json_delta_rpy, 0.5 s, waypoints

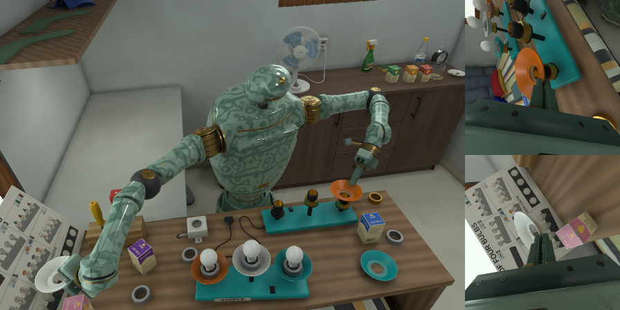R 395 -769 171, -57 -45 -68, 54 42 -73, 4. L 455 199 134, 26 -71 -66, -23 62 -75, 4. Base. Camera 1027 -581 949, -71 35 -61, 47 88 -3

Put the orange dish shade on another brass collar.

{"right": {"position": {"x": 0.2, "y": -0.7, "z": -0.6}}, "left": {"position": {"x": -0.5, "y": 1.0, "z": -30.5}, "rotation": {"roll": 0.1, "pitch": 0.2, "yaw": 0.0}}, "base": {"forward": 0.1, "left": -0.1, "turn_left": 0.0}}
